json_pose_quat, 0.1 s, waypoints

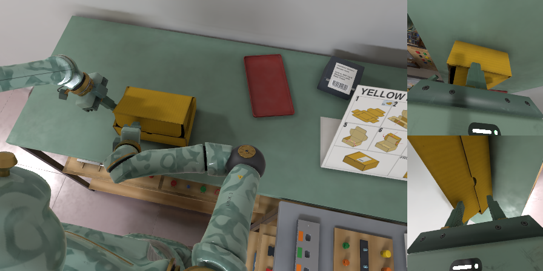R 447 40 110, 67 22 -71, -72 0 -69, 52. L 534 143 85, 1 -49 -87, 100 3 0, 0. Base. Camera 141 -232 903, 40 8 -92, 20 -98 0
{"right": {"position": [0.447, 0.040, 0.110], "rotation": [0.334, -0.682, 0.623, -0.188], "gripper": 0.052}, "left": {"position": [0.534, 0.143, 0.085], "rotation": [0.181, 0.675, 0.693, -0.176], "gripper": 0.000}, "base": [0.000, 0.000, 0.000]}

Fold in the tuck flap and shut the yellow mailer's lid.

{"right": {"position": [0.475, 0.038, 0.137], "rotation": [0.333, -0.682, 0.623, -0.189]}, "left": {"position": [0.533, 0.144, 0.077], "rotation": [0.173, 0.681, 0.690, -0.174]}}
